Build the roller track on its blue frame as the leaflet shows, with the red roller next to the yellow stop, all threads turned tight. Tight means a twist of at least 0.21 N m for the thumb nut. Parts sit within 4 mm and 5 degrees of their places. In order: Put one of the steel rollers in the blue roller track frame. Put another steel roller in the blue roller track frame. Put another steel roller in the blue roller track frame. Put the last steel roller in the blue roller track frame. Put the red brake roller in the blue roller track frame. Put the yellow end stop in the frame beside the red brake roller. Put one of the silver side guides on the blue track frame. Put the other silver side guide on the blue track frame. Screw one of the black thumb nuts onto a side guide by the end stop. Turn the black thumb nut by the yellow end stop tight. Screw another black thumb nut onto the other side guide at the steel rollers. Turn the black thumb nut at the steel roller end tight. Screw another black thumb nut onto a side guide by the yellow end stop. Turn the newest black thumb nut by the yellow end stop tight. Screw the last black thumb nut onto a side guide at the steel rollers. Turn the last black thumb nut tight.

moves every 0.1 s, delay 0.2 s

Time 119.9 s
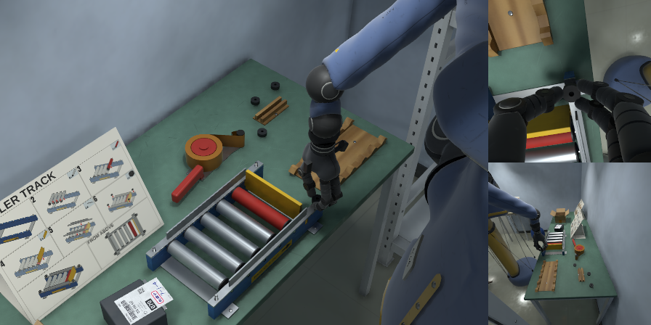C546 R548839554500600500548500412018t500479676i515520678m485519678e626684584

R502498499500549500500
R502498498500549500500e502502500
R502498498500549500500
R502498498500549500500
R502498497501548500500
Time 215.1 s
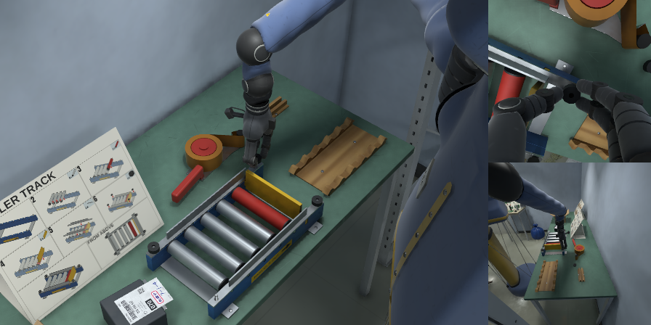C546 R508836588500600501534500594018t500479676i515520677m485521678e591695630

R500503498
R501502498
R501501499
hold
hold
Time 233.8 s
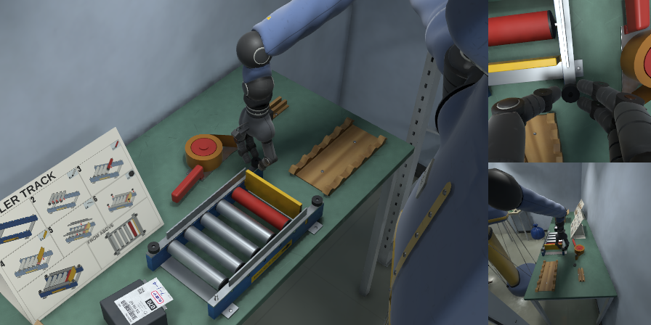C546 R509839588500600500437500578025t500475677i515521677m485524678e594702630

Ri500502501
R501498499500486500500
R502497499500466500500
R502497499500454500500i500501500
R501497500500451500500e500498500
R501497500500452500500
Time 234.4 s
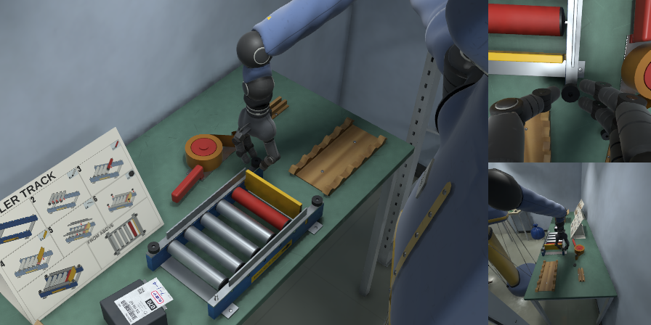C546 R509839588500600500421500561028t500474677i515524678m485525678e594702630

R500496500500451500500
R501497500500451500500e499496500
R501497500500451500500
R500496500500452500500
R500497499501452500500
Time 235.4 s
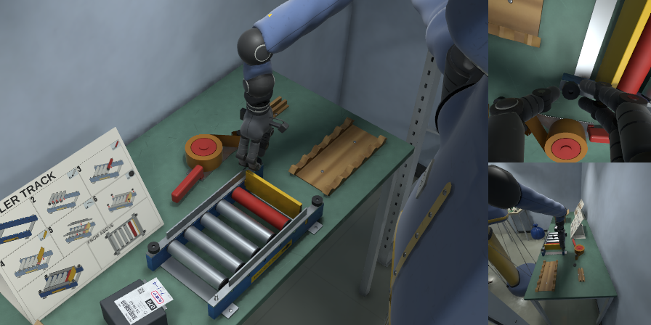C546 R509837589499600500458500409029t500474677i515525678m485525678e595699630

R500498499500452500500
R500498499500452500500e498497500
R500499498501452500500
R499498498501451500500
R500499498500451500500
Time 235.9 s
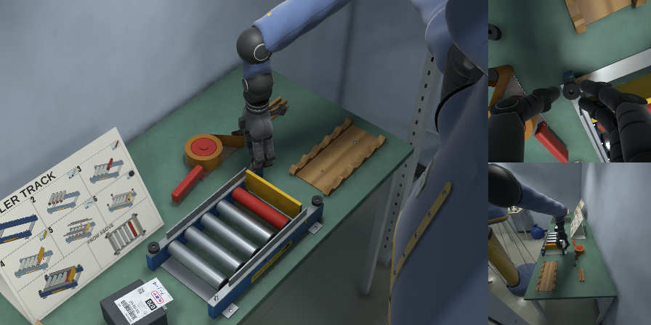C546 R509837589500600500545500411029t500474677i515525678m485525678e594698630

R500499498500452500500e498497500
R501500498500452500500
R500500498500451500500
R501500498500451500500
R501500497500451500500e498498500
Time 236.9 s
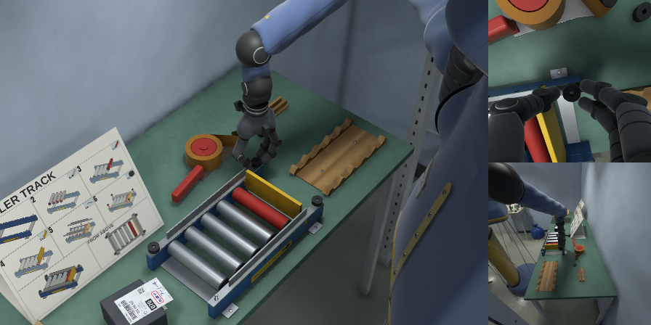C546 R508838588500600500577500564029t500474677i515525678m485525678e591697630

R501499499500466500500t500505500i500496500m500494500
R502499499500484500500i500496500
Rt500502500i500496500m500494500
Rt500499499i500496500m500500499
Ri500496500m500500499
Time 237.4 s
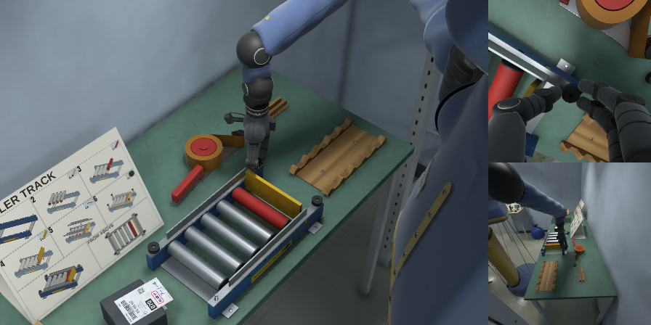C546 R509839587500600500520500598023t500477677i515522678m485522679e591696630

Rt500503499i500499500m500497499
R500498498501501500500t500508498i500498499m500493498
R500498498501516500500t500509498i500497498m500492498
R500498499500535500500t500509498i500495498m500492498e499500500
R500498500500546500500t500509497i500493498m500490497
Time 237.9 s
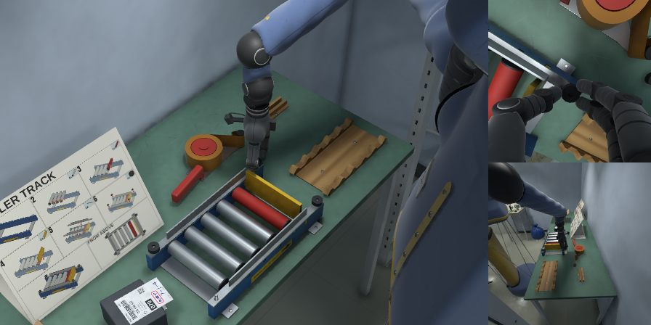C546 R509839587500600501522500598020t500477676i515520678m485521678e591696630

R499498500500549500500t500511496i500492497m500490497
R500498500500549501500t500513495i500491497m500488496
R500498500500549501500t500514495i500490497m500487496e502500500
R500498500500549500500
R500498500501549500500
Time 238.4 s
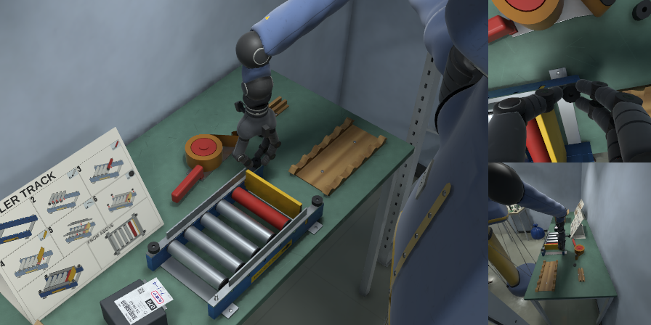C546 R508839588499600500588500548019t500478676i515519677m485520678e591697630

R500498499501549500500i500490496
R501498500500548501500
R501498500500548501500e503501500
R501498500500549500500
R501498499500549500500
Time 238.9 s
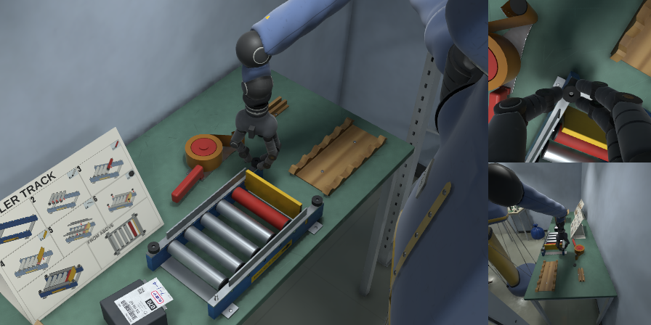C546 R508839588499600500592501461018t500479676i515519678m485520679e592698630

R501498499500549500500
R501498499501549500500e502501501
R501498499501549500500
R501498499500549500500
R501498499500549501500
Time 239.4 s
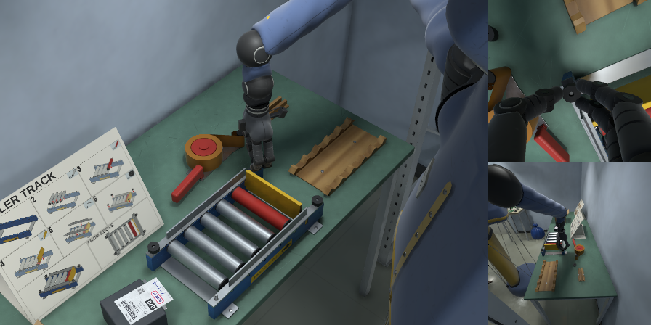C546 R509839589500600500527500404018t500479676i515519678m485520679e593699630

R501498499500549501500e502499500
R501498499500549500500
R500500499501549499500
R500499498501549499500
R500499498501549500500
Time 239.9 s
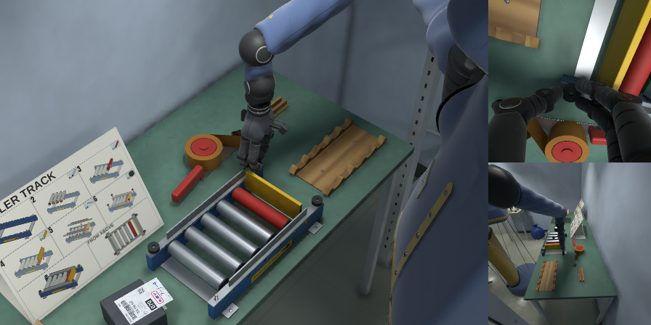C546 R509839588499600500441499419018t500479676i515518677m485520679e595699630

R501498499500549501500e503500500
R501499499500550501500i500493497
R500499499501550500500
R500499499501549499500
R500499498500549500500
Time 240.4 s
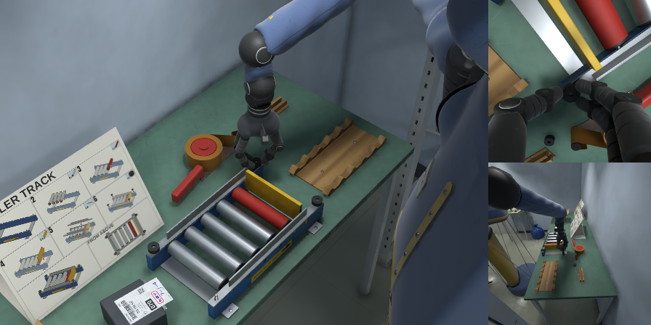C546 R509839588499600500400499496018t500478677i515518677m485520679e595700630

R500498498500549501500e501500500
R500498499500547500500t500511496i500494498m500490497
R500498499500532500500t500504499i500497500m500496499
R501499499500515500500t500499500i500501500m500501500
Rt500498500i500502500m500502500
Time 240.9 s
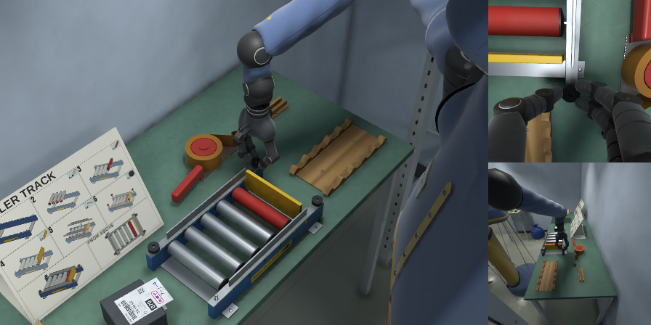C546 R509839587500600500432500573018t500478677i515518677m485520679e594702630

Rt500497500i500503500m500503500
Rt500497500i500504500m500503500
Rm500503500
R501498499500498500500t500499500
R501497499500482500500m500502500
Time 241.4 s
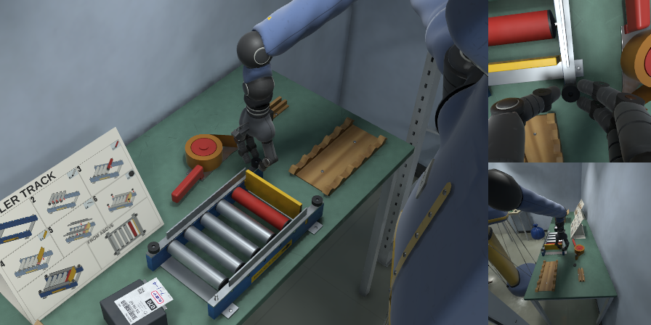C546 R509839588500600500437500578026t500474677i515522677m485523679e594702630

R501497499500463500500i500501500m500501499
R501497499500453500500i500502500e499497500
R501497500500451500500
R500496500500451500500i500501501
R501497500500451500500
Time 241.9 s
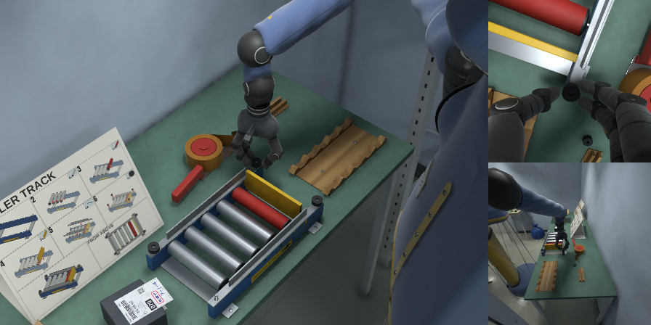C546 R509839588500600500406500535029t500473677i515524677m485525678e595701630

R501497500500451500500
R501497500501450500500e498496500
R500497499501451500500
R499496499500451500500i500501500
R500497500500451500500
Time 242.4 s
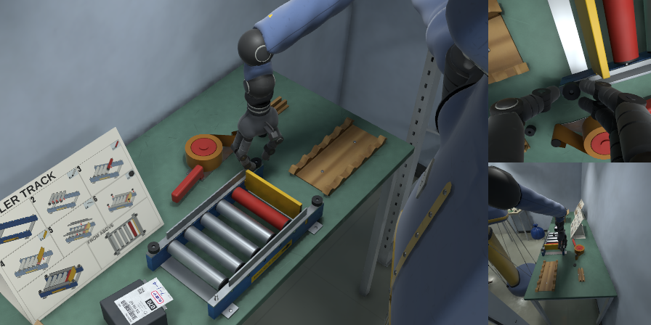C546 R509838588500600500415500447029t500473677i515524678m485525678e595700630

R500497500500451500500
R500498499500451500500e498497500
R500499499500451500500
R499499499501451500500
R500500498501451500500
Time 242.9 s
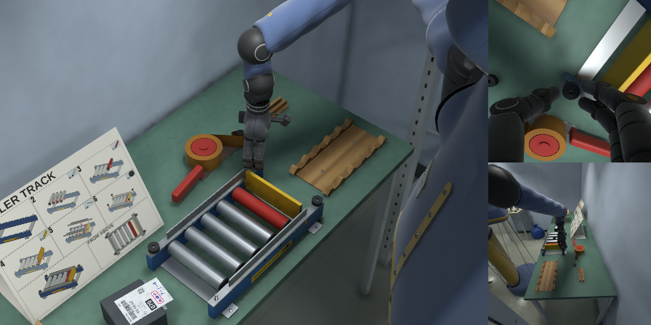C546 R509837589499600500490500401029t500473677i515525678m485525678e595699630

R500500498500450500500e496499499
R500500499500451499500
R499499498500451500500
R500500498500451500500
R501500498500451500500e498498500
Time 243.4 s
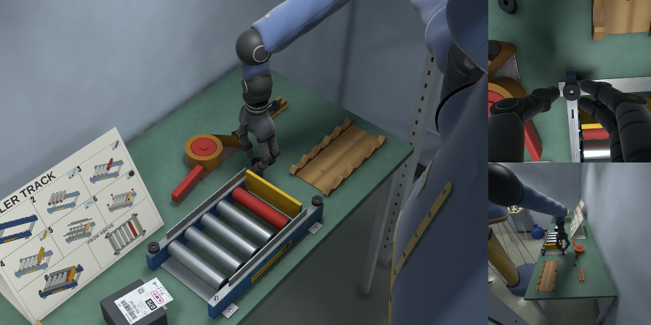C546 R508838589500600500572500431029t500473677i515525678m485525678e593698630

R501500498500451500500
R500499497500450500500
R501500497500452500500t500503500i500498500m500498500e498498500
R501500498500465500500t500506500i500494500m500495500
R500499499500482500500
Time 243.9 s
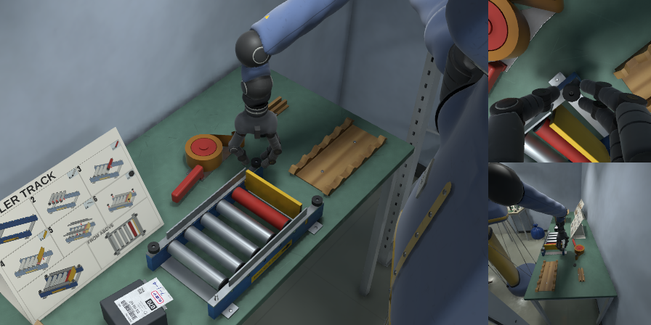C546 R508839588500600500599500515029t500473677i515525678m485525678e592698630

R501499499500494500500t500506500i500494500m500495500
Rt500502499i500498499m500499499
Rt500507497i500495498m500495498
Rt500513494i500491496m500491496
Rt500516494i500489496m500489496
R501498499500514500500t500515494i500489496
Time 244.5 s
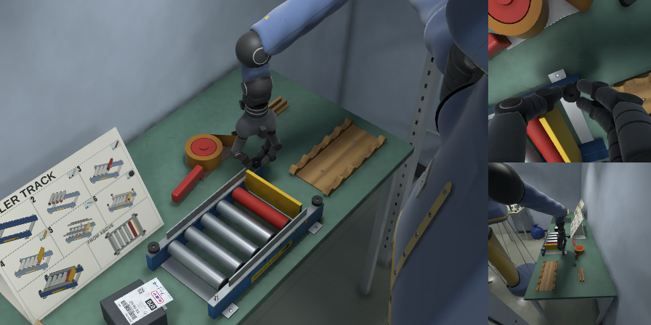C546 R508839588500600500592500539020t500479677i515520678m485522678e591697630

R501498499501534500500m500489497
R501498500501546500500
R501498500500549501500e502500500
R501498500500550501500
R501498499500549500500
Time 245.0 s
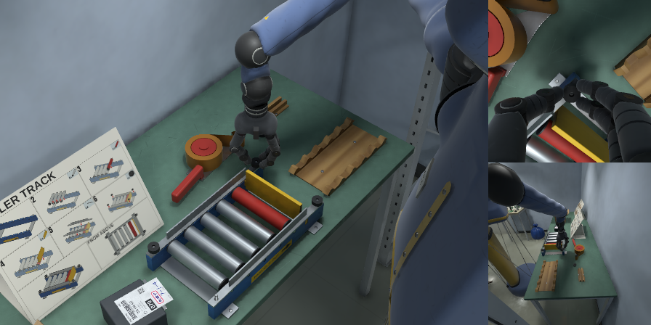C546 R508839588500600500599500489018t500480676i515520678m485521678e591698630

R501498499500549500500
R501498499500549500500
R501498499501550500500e502501501
R501498499501549500500
R501498499500549501500
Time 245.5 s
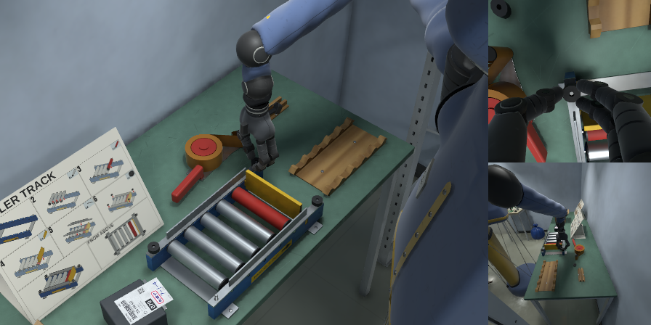C546 R509839589500600500553500415018t500480676i515520678m485521678e593699630

R501498499500550501500e503501500
R501498499500550500500
R500498498500549500500
R499499499500550501500
R500500498501550500500e499502500
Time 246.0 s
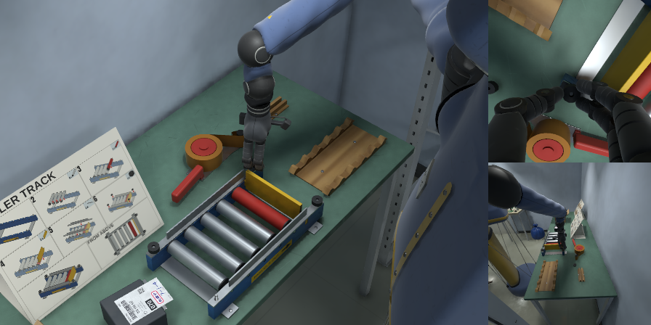C546 R509839589499600500466500406018t500480676i515519678m485521678e594700630

R500499498501549500500
R500499498500550500500
R500499499500550500500
R500500499500550500500e499500500
R499499499500550500500
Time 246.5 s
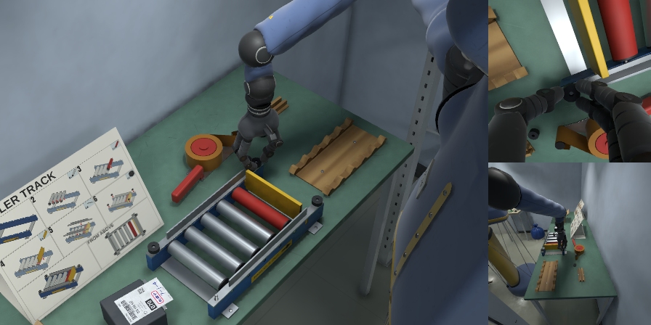C546 R510839588499600500405499470017t500480676i515518677m485521678e595701630

R499499499500550500500
R500499499501549500500
R500499499501549501500
R500499499501539501500t500507497i500495498m500495498e501501500
R500499499500522500500t500499500i500499500m500499500
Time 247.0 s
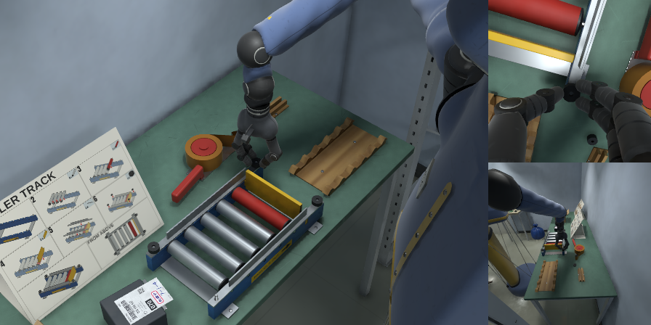C546 R509839587500600500418500557018t500479676i515519677m485521678e595702630

R500499499500508500500t500499500i500502500m500501500
Rt500498500i500503500m500503500
Rt500498500i500504500m500504500
R501499499t500498500
Rm500501500
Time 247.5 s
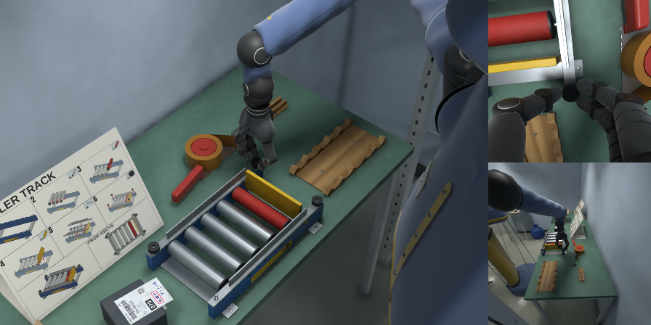C546 R509839587500600500438500578023t500476676i515521678m485523678e595702630

hold
R501498499500497500500t500499500i500501500
R501498499500480500500i500502500
R502497499500462500500t500499500
R502497500500453500500e500496500
R501497500500451500500
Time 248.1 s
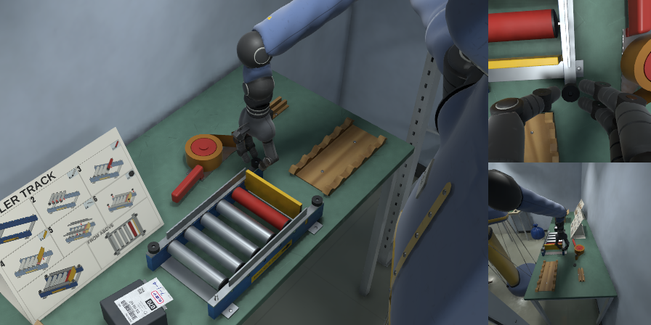C546 R509839588500600500429500570027t500474677i515524678m485525678e595702630

R500497500500451500500
R501497500500451500500
R501496500500451500500
R501497500501451500500e498496500
R500497500501451500500
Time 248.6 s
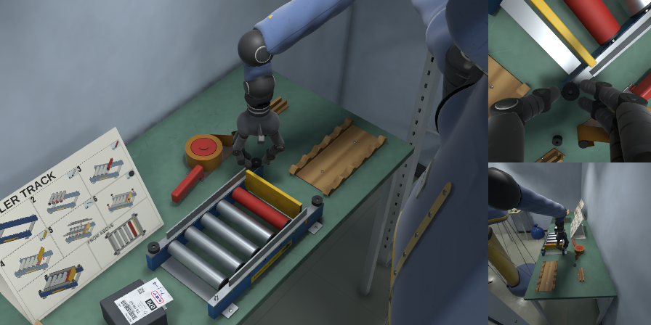C546 R509838588499600500401499489028t500474677i515525678m485525678e595701630

R499497499500451500500
R500498499500451499500
R500499500501452499500
R499500499500451500500e498499500
R500500499500451500500
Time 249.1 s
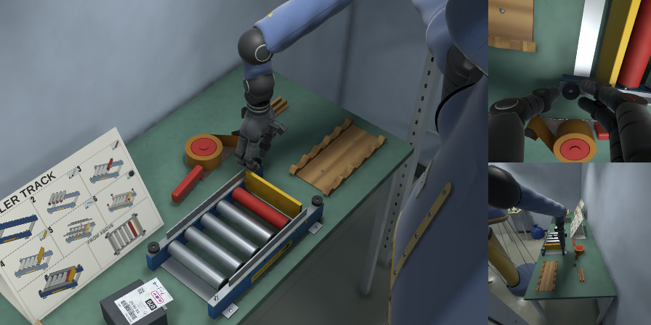C546 R509838589500600500447500415028t500474677i515525678m485525678e595700630

R500500499500451500500m500501500
R500500499500451500500e497497500
R499500498500452500500
R499500498500451500500
R501500498500451500500
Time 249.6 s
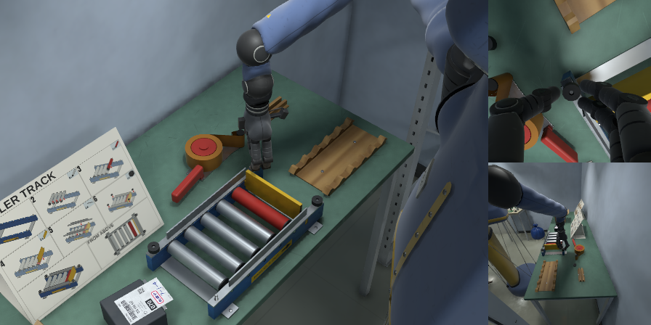C546 R509838589500600500534500406028t500474677i515525678m485524678e593699630

R500500498500451500500
R500500498500451500500e497498500
R501500498500452500500
R500499497500451500500
R501500497500451500500e498499500
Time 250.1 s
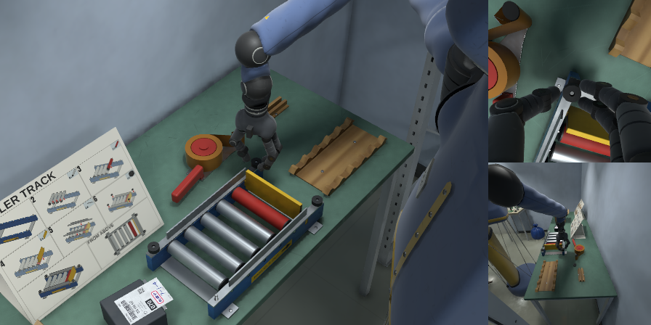C546 R508839588500600500595500468028t500474677i515525678m485525678e592699630

R501500498500452500500
R501499498500466500500
R501499498500485500500
hold
R501498499500500501500
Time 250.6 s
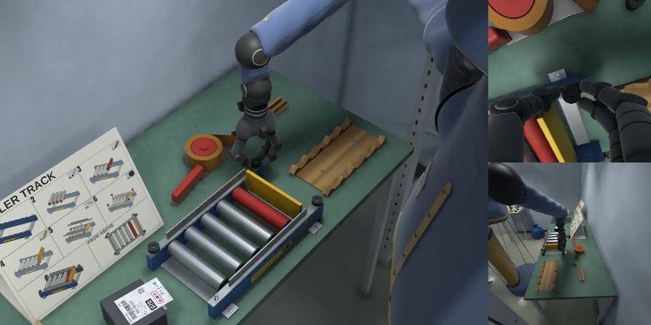C546 R508840588500600500588500548028t500474677i515525678m485525678e591698630

R501498499t500505500i500495500m500495500
Ri500491500
Rt500505500i500496500m500495500
Rt500501500i500499500m500499500
Rt500512495i500493497m500491497
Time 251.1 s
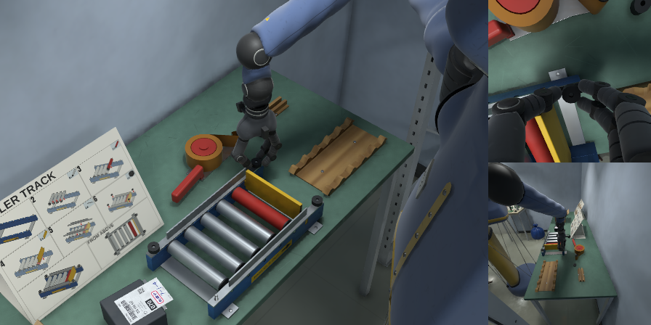C546 R508840588499600500586501551022t500477677i515521678m485522678e591698630

Rt500522490i500484493m500483493
Rt500528486i500479491m500477490
Rt500527487
Rm500479492
Rt500526488
hold
R501498499501505500500
R500498499501521500500
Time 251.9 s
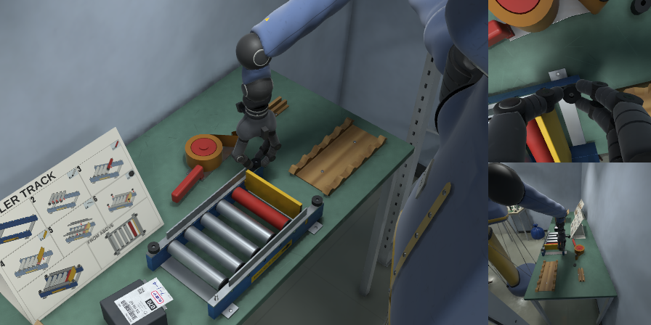C546 R508840588499600500586501550017t500480676i515519677m485520677e591698630

R500498500500535500500e499499500
R501498500500541500500
R501498500500542500500
R501498499500540501500i500482493
R501497499500536501500t500520491i500487495m500482493
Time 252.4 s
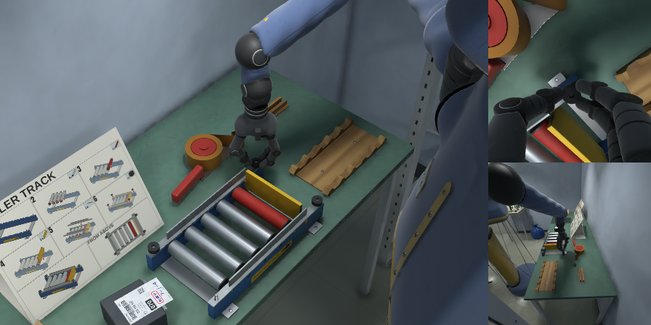C546 R508840588500600500600500502017t500480675i515518677m485520678e591698630

R501497498500531500500t500521491i500486495m500481493
R500498498500524500500t500524489i500485494m500478491
R500498497500513500500t500526488i500484493m500476490e498498500
hold
hold
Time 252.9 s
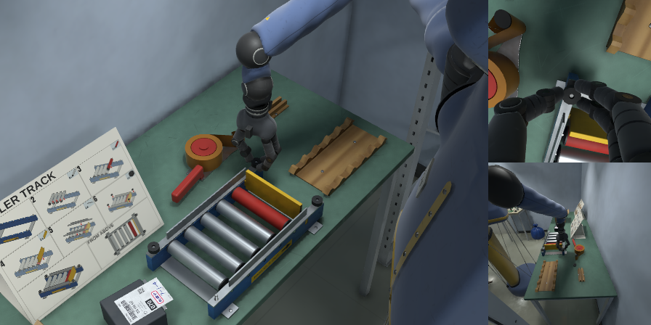C546 R508840589500600500586500449016t500480675i515516677m485521678e592700630

R500498497500515500500t500525488
R500498497501526501500
R500497497501520501500
R499497497500509500500
hold
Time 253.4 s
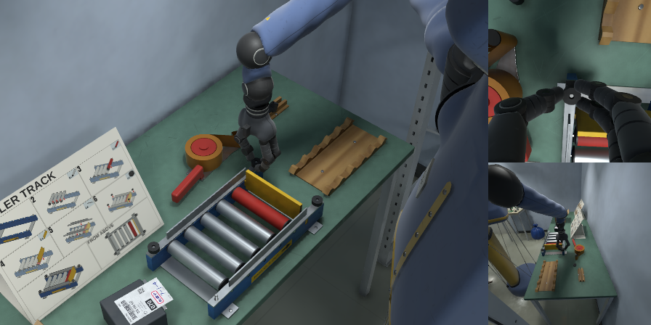C546 R509840589500600501572501431016t500480675i515516676m485522678e592699630

hold
R499497497500514501500
R499497497500526501500
R499498497500521501500
R498497496500509500500i500488495m500474489
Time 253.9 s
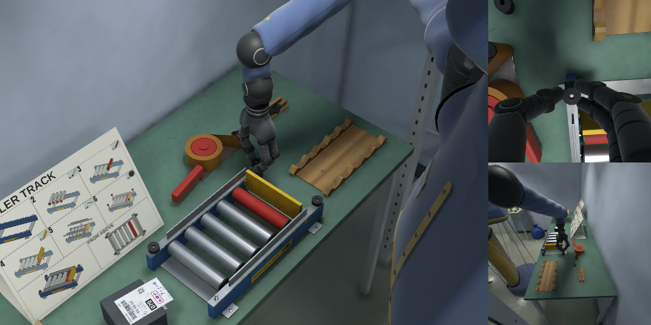C546 R509840589500600500561500421016t500480675i515515676m485522678e593699630

hold
Ri500491496m500473489
Rt500519492i500493498m500479493
Rt500507498i500498499m500493498
Rt500499500i500501500m500501500
Rt500498500i500502499m500502500
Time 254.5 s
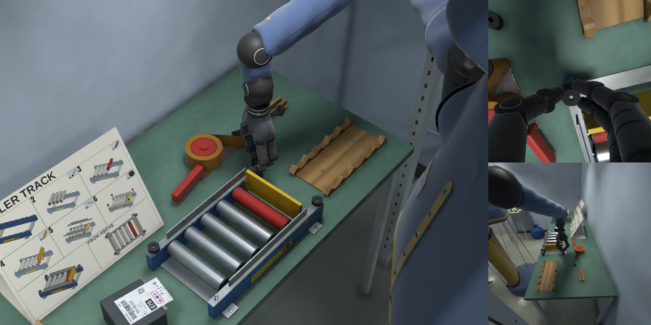C546 R510840589500600500550500414016t500480676i515513676m485523678e593700630

Rt500497500i500503500m500503500
Rt500497500i500503500m500504500
R498498498t500495500i500508501m500502500
Rt500495500i500510501
Rt500497500i500510501
hold
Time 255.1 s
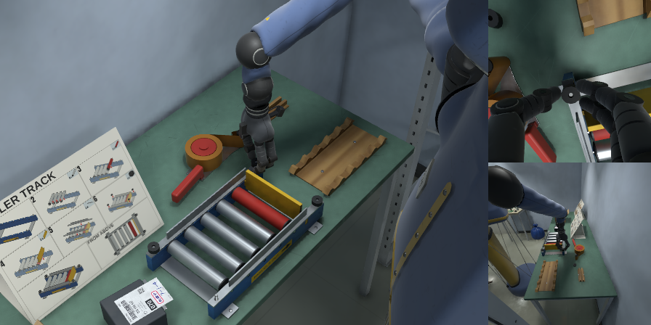C546 R509840589500600500550500413027t500475676i515520677m485527678e592700630

R501497499i500501501
R501490499
R501483500t500499500i500499500m500501500
R501479505
R503479513500499500500
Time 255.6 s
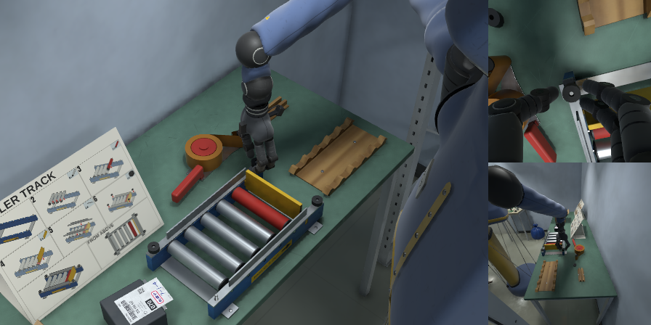C546 R508839589500600500550500413034t500472676i515528678m485527678e593700630

R503482525500496500500
R504486537500494500500e519494501
R505492546500492500500e520494501
R506496549500491500500
R507499550501490500500
